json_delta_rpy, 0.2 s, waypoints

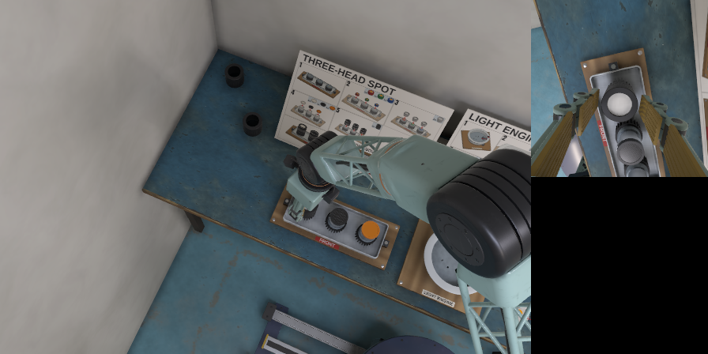R 609 -354 96, 0 0 -100, -35 -94 -1, 72. Base. Camera 571 40 1412, 12 -30 -95, -92 -40 1

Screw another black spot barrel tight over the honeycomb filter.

{"arm": {"position": {"x": 1.3, "y": -0.5, "z": 11.0}, "rotation": {"roll": 0.0, "pitch": 0.0, "yaw": 5.0}}, "base": {"forward": -0.1, "left": 0.0, "turn_left": 0.0}}
